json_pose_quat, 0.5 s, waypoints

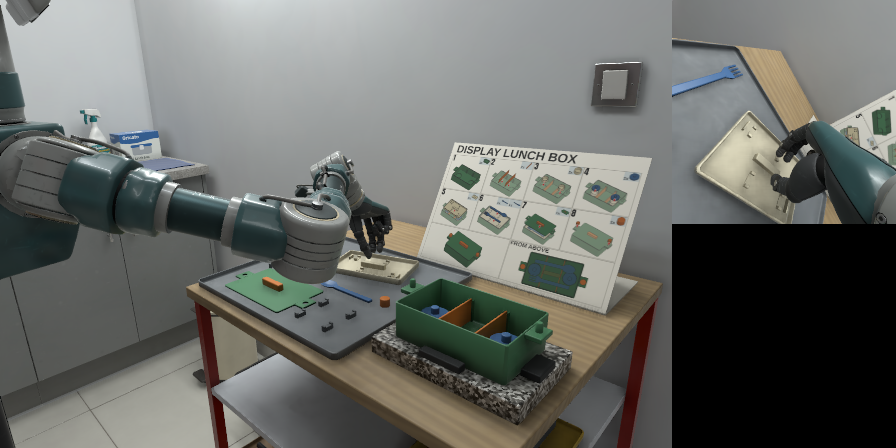R 637 -269 54, 4 -24 -97, 99 16 0, 24, tips 15 27 124, 24 66 125, 7 66 126, -10 40 66, -21 39 59. Base. Camera -190 -855 434, 73 61 -30, 63 -78 -4
{"arm": {"position": [0.637, -0.269, 0.054], "rotation": [0.094, 0.642, 0.756, -0.081], "gripper": 0.024, "thumb": [0.015, 0.027, 0.124], "index": [0.024, 0.066, 0.125], "middle": [0.007, 0.066, 0.126], "ring": [-0.010, 0.040, 0.066], "little": [-0.021, 0.039, 0.059]}, "base": [0.000, 0.000, 0.000]}

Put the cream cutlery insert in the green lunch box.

{"arm": {"position": [0.640, -0.268, 0.023], "thumb": [0.015, 0.028, 0.124], "index": [0.023, 0.066, 0.126], "little": [-0.021, 0.039, 0.060]}}
